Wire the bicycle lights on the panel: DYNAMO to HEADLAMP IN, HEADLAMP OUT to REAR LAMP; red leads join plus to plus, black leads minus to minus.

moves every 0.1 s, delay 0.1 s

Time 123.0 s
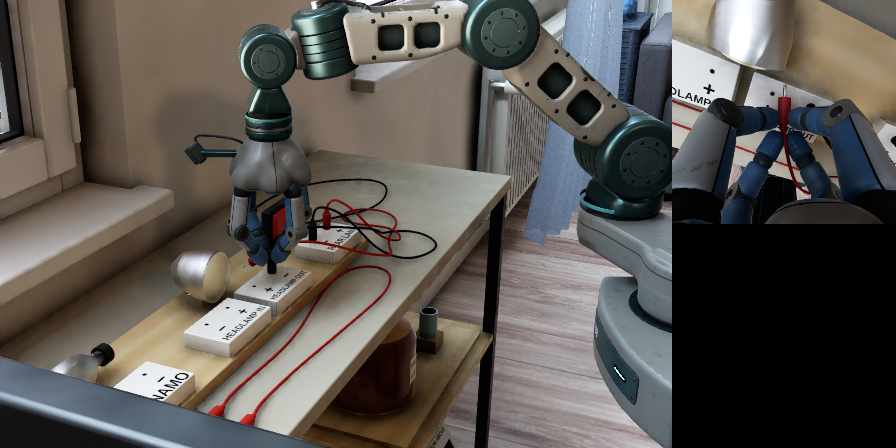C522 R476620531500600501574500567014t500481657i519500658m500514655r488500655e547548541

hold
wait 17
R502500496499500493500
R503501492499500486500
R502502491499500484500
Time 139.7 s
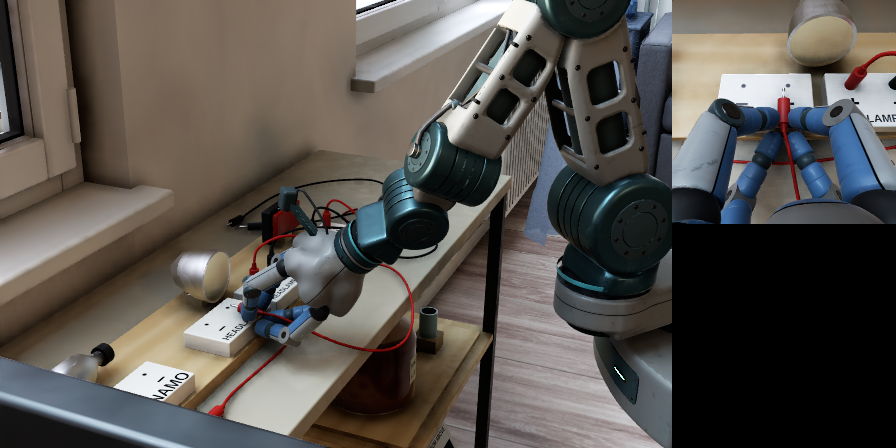C522 R475631505433567532573553544015t500481657i519500658m500515655r485500655e556528484

hold
hold
R501498499e505499496
R501494499e509498496
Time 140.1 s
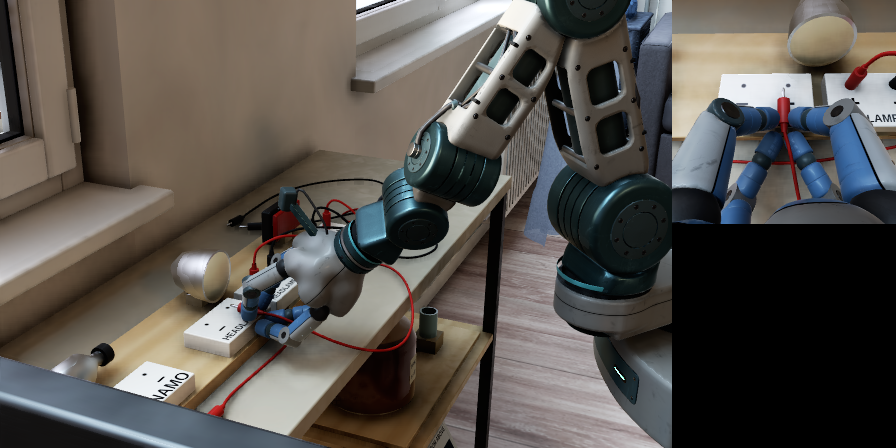C522 R475631504433567532573552544015t500481657i519500658m500515655r485500655e556528484

R501491500499498497500e514496503
R499491502498497494500e517495509
R498490503497496492500e516496510
R498490501496496491500e514497509
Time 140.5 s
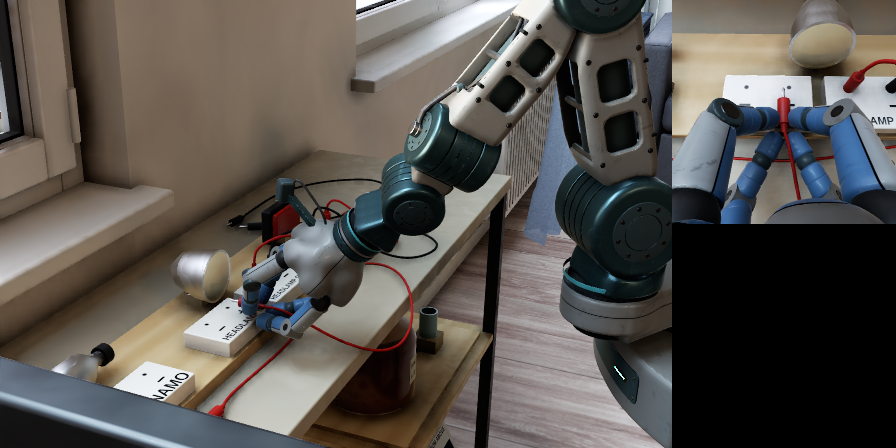C522 R475628505436571528575549545015t500481657i519500658m500515655r485500655e563526486

R498491501496495491500e509498507
R497494502496495491500e504499507
R496495503497496491500
R496496503497496491500
